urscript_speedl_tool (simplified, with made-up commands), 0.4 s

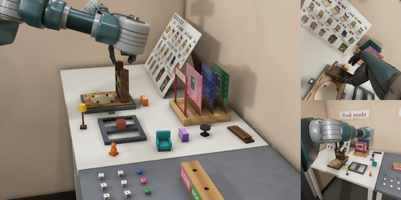R -102 486 1496, 1 100 3, 97 -2 24, 44, tips 15 17 125, 23 76 126, 7 76 125, -10 40 66, -22 40 59. Base. Camera 1462, 0 40 92, 100 -1 0

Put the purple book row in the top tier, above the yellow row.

speedl(in_tool([-0.134, 0.052, -0.032, 0.00, 0.00, 0.00]), a=5)
rq_move(154)
set_thumb([0.000, 0.017, -0.003])
set_index([0.000, -0.008, -0.002])
set_middle([-0.002, -0.008, -0.002])
set_ring([0.000, 0.000, 0.000])
set_little([0.000, 0.000, 0.000])
set_base([0.000, 0.000, 0.000])
